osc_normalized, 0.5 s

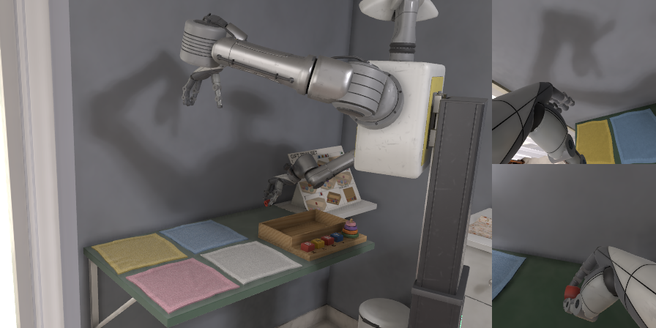R 618 -419 95, 23 38 -90, 86 -50 1, 10, tips 16 32 134, 17 68 135, 7 49 68, -11 47 60. L 675 -17 528, 0 0 -100, -100 0 0, 104, tips 9 10 133, 25 -112 135, 6 -113 135, -11 -113 131. Base. Camera -195 1266 669, 47 -86 -22, -87 -49 4

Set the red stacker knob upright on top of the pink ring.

[-0.264, 0.011, 0.156, -0.362, 0.191, 0.081, 1.00, 0.000, 0.000, 0.000, 0.000, 0.000, 0.000, 0.000, 0.000, 0.000, 0.000, 0.000, 0.000, 0.000, 0.000, 0.000, 0.000, 0.000, 0.000, -1.00, 0.000, 0.000, 0.000, 0.000, 0.000, 0.000, 0.000, 0.000, 0.000, 0.000, 0.000, 0.000, 0.000, 0.000, 0.000]
